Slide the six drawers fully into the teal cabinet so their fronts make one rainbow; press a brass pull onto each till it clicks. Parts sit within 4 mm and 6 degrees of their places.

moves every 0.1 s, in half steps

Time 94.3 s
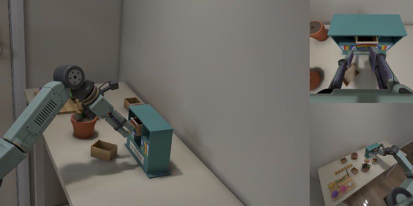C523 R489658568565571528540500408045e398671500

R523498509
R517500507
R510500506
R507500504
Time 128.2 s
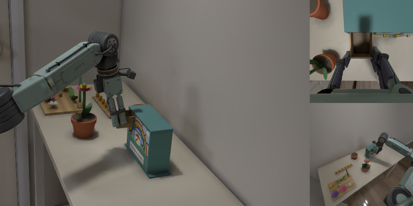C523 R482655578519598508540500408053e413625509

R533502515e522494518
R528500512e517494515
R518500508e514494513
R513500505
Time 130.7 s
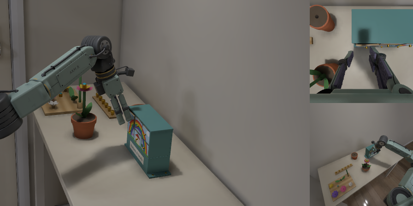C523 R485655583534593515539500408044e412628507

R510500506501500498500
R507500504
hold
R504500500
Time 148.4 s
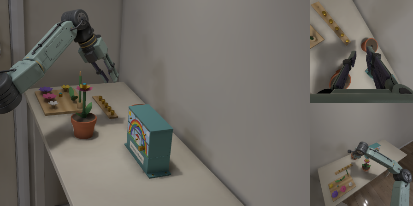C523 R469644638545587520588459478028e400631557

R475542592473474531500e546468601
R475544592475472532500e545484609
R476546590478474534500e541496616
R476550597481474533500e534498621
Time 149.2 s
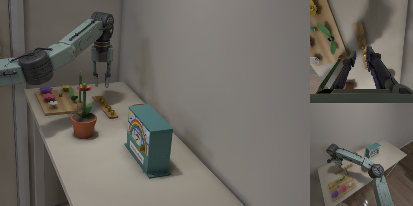C523 R459665678501600500598499518028e413628604

R491552543
R498538520
R499526506
R500512500
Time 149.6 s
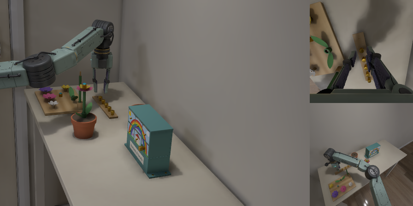C523 R458674684500600500598500519028e414633608

R501504498500500500500
hold
hold
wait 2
R500508500
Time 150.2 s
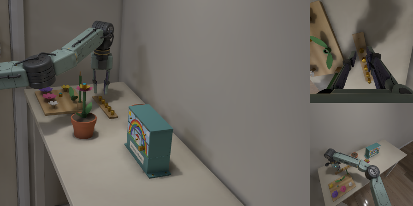C523 R458674684500600500598500519028e414633608

R500516500
R500526500
R500528500
R500524500
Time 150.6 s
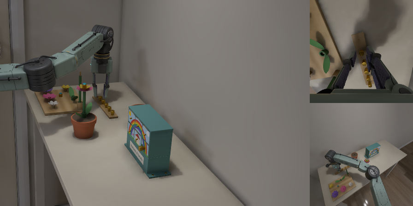C523 R458679684500600500598500519028e414636607

R500516500500500500472
R500510500
hold
R500502500
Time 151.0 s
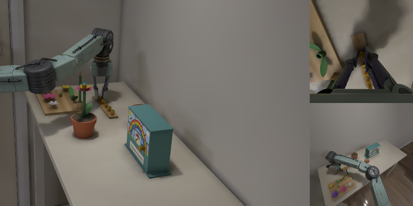C523 R458682684500600500598500519015e415637607

hold
hold
R500486500e497484498
R499472497
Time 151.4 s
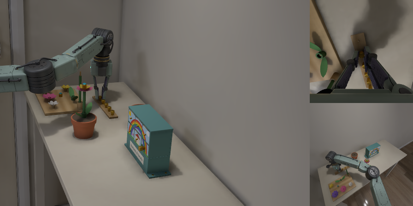C523 R458681684500600500598500519014e414636607

R502452485
R506440466502502497500
R509430441505502491500
R510426420507502483500
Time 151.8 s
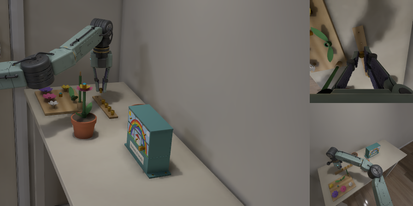C523 R459669677504600501598496519014e413630600

R512428408511506477500e477466385
R512434408515508470500
R512436408518508464500
R513440410518508464500
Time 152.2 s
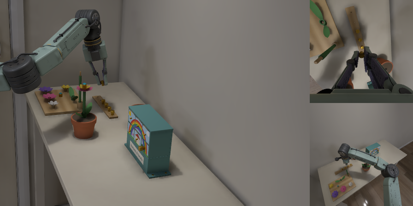C523 R461654657527596512595472512014e407625574

R514444409518508464500e446506385
R513444406519508463500e438512388
R512444408519506463500e436524398
R514442404522506462500e432536402
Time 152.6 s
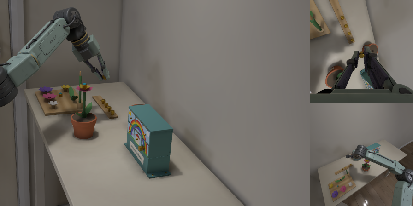C523 R464641637553582523584446501014e394628550

R514448404522506462500e431550411
R515454402522506462500e429564419
R518466402523506465500e428582428
R521480396524506463500
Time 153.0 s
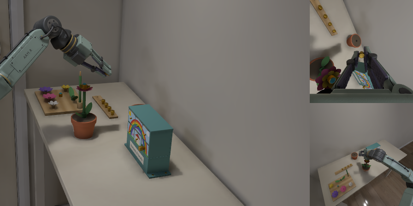C523 R467631616574560532566426486014e379642532

R524504396524504463500e422622450
R524528403524504463500e421636468
R526554416526504464500e425658493
R526574432525502466500e430664517
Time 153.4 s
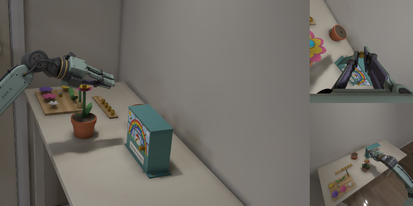C523 R472636595587530538543415470014e363671525

R526592443522502466500e430662538
R525598450520502470500e434642550
R525598457516500477500e443604546
R525594461511500485500e458564533
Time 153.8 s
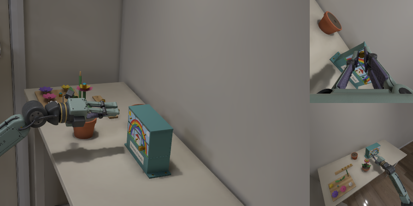C523 R478657584592504540523413456014e348701535

R527578469504500493500e476532518
R526558478501500498500e493510508
R526534492e506500501
R521512503e513496501
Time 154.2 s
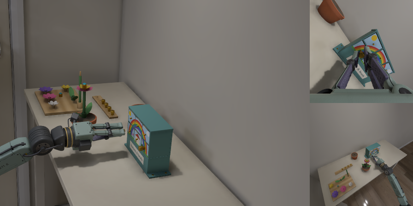C523 R484670579592500540520413454014e346705537

Re511498502
R503500502
R500500500
hold
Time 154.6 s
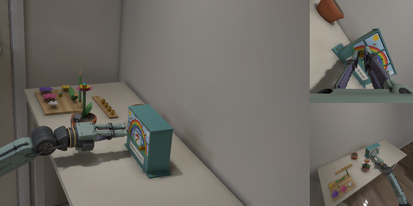C523 R485670580592500540520413455014e347705537

hold
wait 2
R502500501
R504500505
R506500506
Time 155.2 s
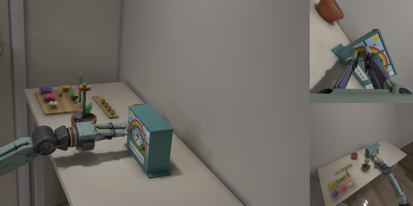C523 R486670580592501540520413455014e348705537

R509500505
R510500503
R509500505
R509500505
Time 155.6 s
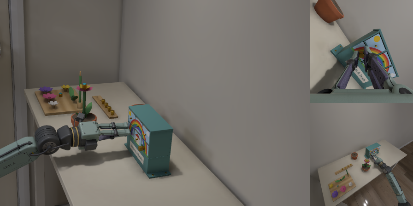C523 R487670581592501540520413455014e350704538

R508500502
R506500501
hold
hold
R503500502500502500514
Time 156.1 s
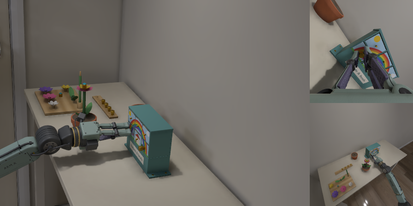C523 R488670581592501540520413455014e350704538

R502500501
R500500500
R495500497e493494492
R485500494e484496491
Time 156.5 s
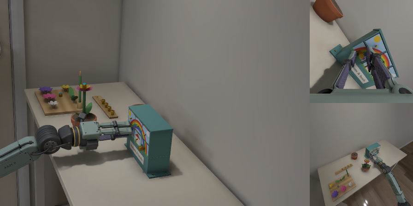C523 R488670581592501539520413454028e350704538

R476498490
R465496489
R460486489499498502500
R473460503496498507500
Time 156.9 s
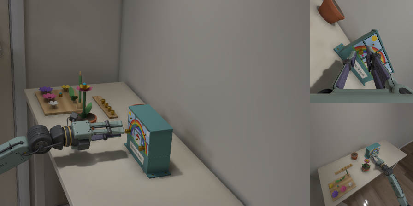C523 R481668579592501539520413455028e344705537

R489434519493500512500e527456474
R501418533487500518500e557420461
R509410540482498527500e576382454
R511410548478498534500e588354461
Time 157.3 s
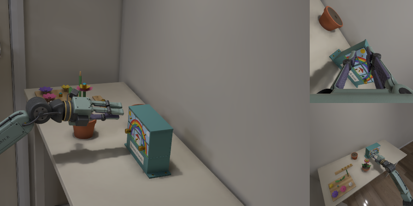C523 R480652585590517539533413463028e355689529

R509416556474498536500e587334474
R504432569474498536500e584340498
R498450582476498537500e584354523
R492476593476496537500
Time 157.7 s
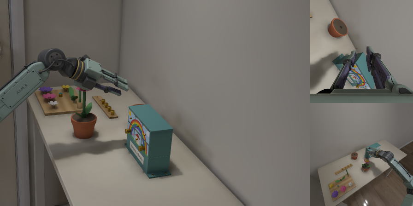C523 R481637599581548535556420479028e373655528

R487498599475494539500e576388556
R482520598475494539500e569406564
R480532595476494537500e564426569
R477538591478494538500e563442578
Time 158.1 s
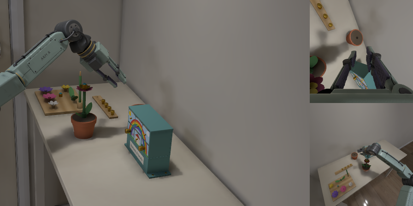C523 R478640621562574526578437495028e389635542

R477544591477492540500e563454587
R476548590479492541500e562464596
R476550590480492539500e560474604
R475550587480492539500e552484606
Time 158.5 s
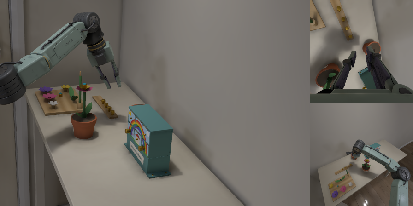C523 R472650640535592515593463508028e402627562

R474550584480492539500e545492609
R472554588482492536500e542502615
R474556589484492532500e532512611
R475556587489494526500e525518600
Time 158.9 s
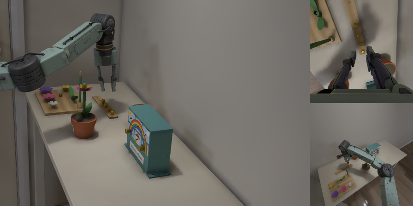C523 R467661659508600503598491517028e411627587

R475554583493496517500
R481546568496500507500
R486536552499500502500
R492526530
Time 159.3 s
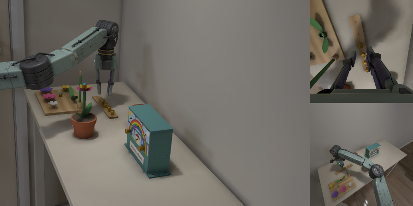C523 R462672674500600499598500519028e414631601

R496518514
R499510506
hold
hold
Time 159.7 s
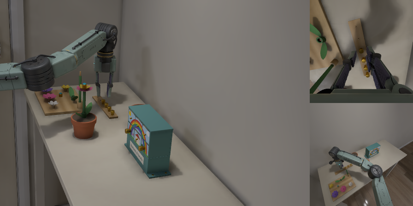C523 R462674676500600500598500519028e414633602

hold
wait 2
R500508500
R499518497
R499528497
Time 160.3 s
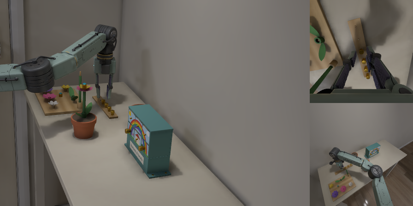C523 R462677676500600500598500519028e414634601

R501530498
R500524500e500506496
R500516500500500500472
R500508500
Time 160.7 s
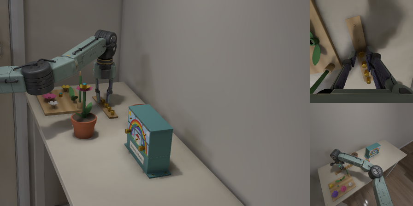C523 R462681676500600500598500519025e414636601

R500504500
hold
hold
hold
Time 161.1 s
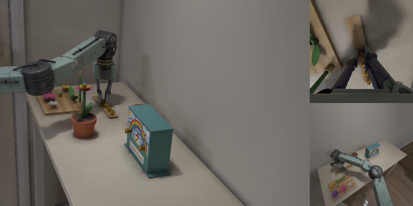C523 R462682676500600500598500519014e414636600

hold
R500486500
R500470500
R500448496
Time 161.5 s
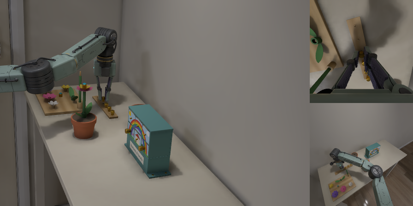C523 R462677676500600500598500519014e414635601

R505434484
R511428458e490460478
R516428428501500498500
R523430409506502490500
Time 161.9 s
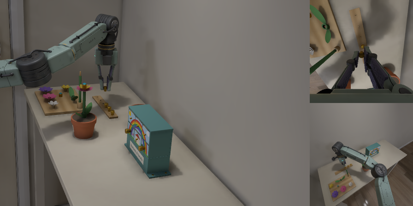C523 R464662665502600501598498519014e412627596

R523436405509504480500
R526442404514508469500e465484380
R524448410519510460500e456490373
R521452415522510457500e447506372
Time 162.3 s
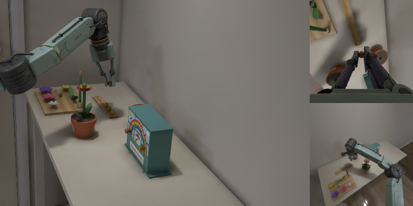C523 R470650645528595512595471511014e406624572

R520454417523508456500e441520378
R521456413524508454500e435536381
R518458413525508457500e432546394
R515460411526508455500e427560399
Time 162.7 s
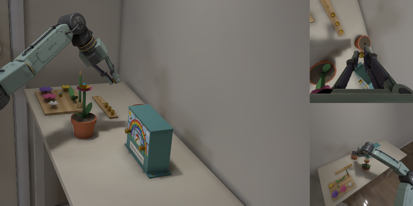C523 R474640626558577525580440497014e392631547

R510462411528508456500e423574409
R507466405528508456500e420592419
R504476405528506456500
R507492405528504456500e416626449
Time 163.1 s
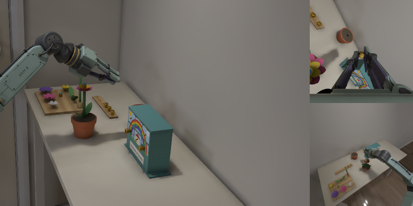C523 R475634605581547535556420479014e375650529

R509512408528504456500e418640471
R516538417530504457500e420658495
R519560428529502459500e427666522
R522576439523500465500e437644537
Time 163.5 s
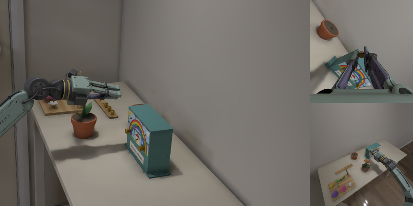C523 R478643588591511540528413460014e358682527

R524584447518502473500e447610539
R523574460511502485500e465560524
R523562469e480528511
R519538483
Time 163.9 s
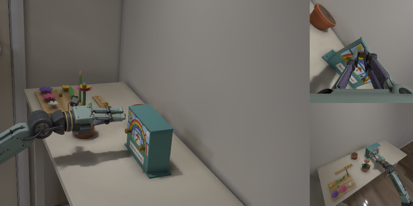C523 R483657579592500539519413454014e349698533

R516518496
R511506502
hold
hold
hold
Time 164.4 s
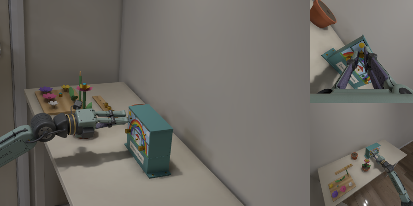C523 R485658579592500539520413454014e350698533

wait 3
R502500501
R506500501501498498500
R508500502
R509500505
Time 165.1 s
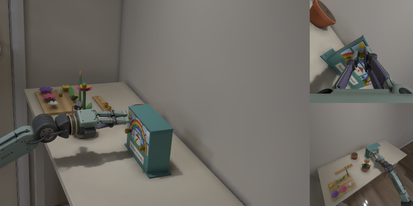C523 R486658580592499540520413454014e351698533

R509500505
R510500503
R510500503
R510500503
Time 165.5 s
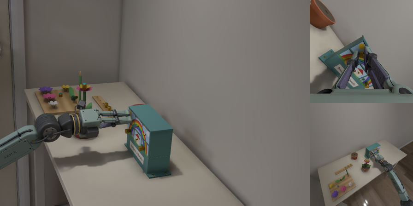C523 R488658581592500540520413454014e353697534

hold
hold
R503502502500500500514
R502502501
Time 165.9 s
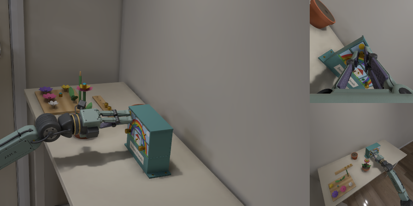C523 R488658581592500540520413454017e353697534

R500502500
R495500497
R485500494
R476498490
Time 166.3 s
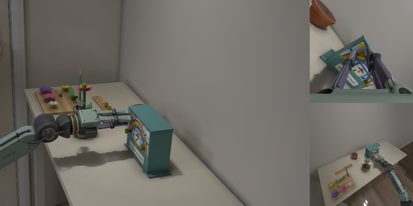C523 R486658580592500540520413454028e352698534

R465494489e471502490
R462486494496500502500e471494486
R471462513492500507500e498474483
R486440536486500513500e532444477
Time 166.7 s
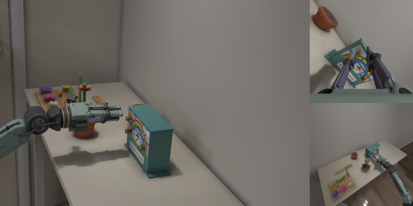C523 R479653581592504540523412458028e348696531

R498430552475498520500e558398464
R503426559465496528500e573356462
R503434567460494532500e580336477
R503448574460492532500e577338499
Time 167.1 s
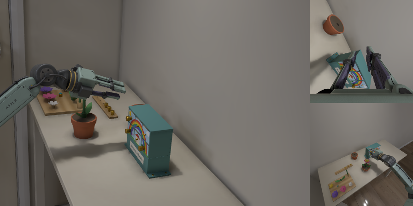C523 R480638594586534538542411482028e363668525

R506470582462490533500e577352522
R503492590461490535500e579366543
R501514591461486535500
R499532585464484534500
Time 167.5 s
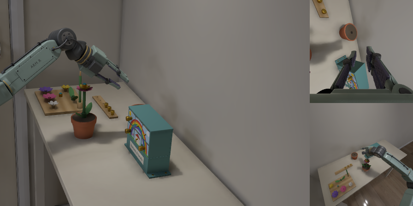C523 R480638613570564531564424511028e380640533

R496544586464482537500
R490548585464482537500e570438587
R485548582467480536500e563448590
R483548578469478537500e559464594
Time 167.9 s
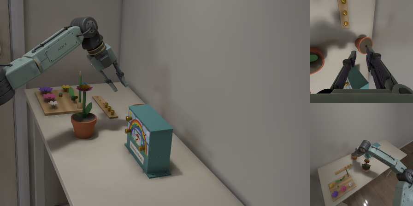C523 R478648631545587520578451538028e395627551

R479550576472478539500e560478604
R475550578472478539500e553490607
R473550579475476539500e549498611
R470554580478478538500e542506615
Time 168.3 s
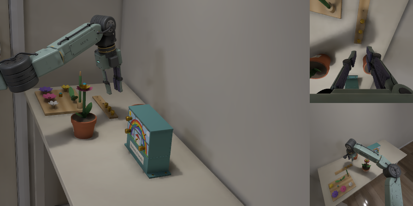C523 R473659648515599507579484559028e407624575

R470556580485482530500e535514603
R471556582490486522500
R477548568494494510500
R482540554498498503500
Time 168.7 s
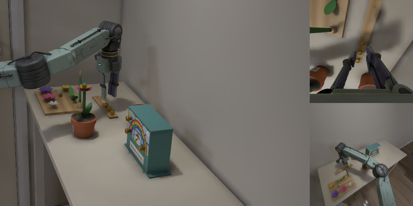C523 R467670664500600500576500566028e412628593

R490532533
R495522516
R497510505
hold
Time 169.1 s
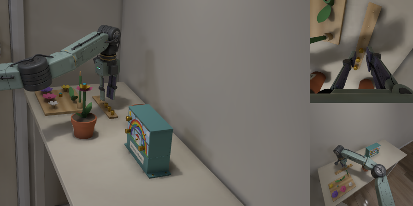C523 R466674668501600500575500566028e413631596

hold
R501500498
hold
hold
hold
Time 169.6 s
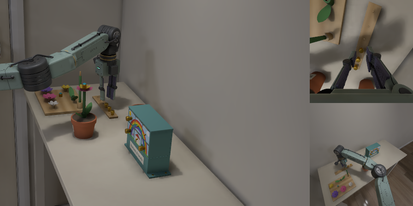C523 R466674667501600500575499566028e413631596

R500508500
R500518500
R500526500
R500530500e502508497
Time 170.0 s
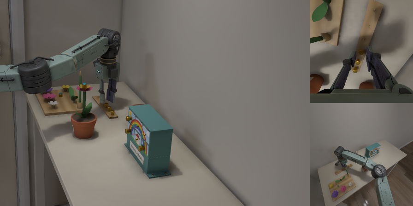C523 R466678667500600500575500566028e413633595

R500524500
R500516500500500500472
R500510500
hold
